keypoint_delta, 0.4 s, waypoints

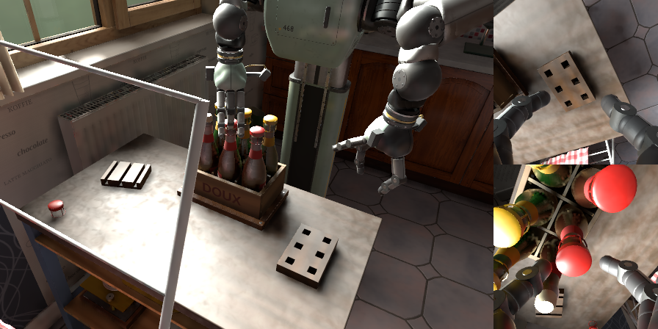R -23 428 819, 2 100 -5, 7 -5 -100, 48, tips 0 -34 145, 23 88 140, 0 32 147, -23 89 139. L 291 450 615, -5 99 10, 46 11 -88, 51, tips 0 35 145, 23 -101 131, 0 -33 147, -23 -103 129. Base. Camera 702, 3 57 82, 100 -5 0

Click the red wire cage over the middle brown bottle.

R503485484501505488501494479t500498500i500514490m500502500r500511492 L500500501503500495499499503t500500500i500498498m500500500r500500500 B500500500
